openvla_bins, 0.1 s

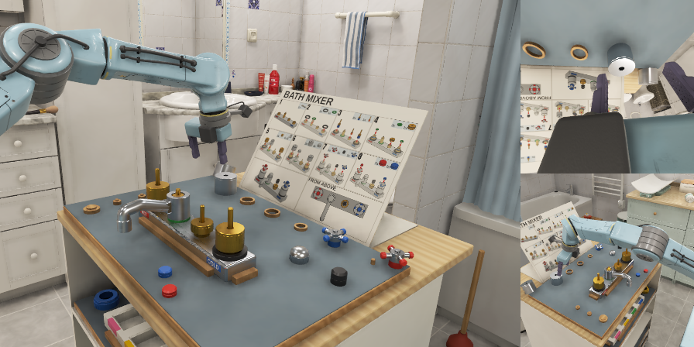R -91 -36 945, 9 86 50, -86 -19 48, 70. Base. Camera 1179, 4 -95 -30

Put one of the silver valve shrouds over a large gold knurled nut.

135 129 138 133 118 122 249 128 128 128
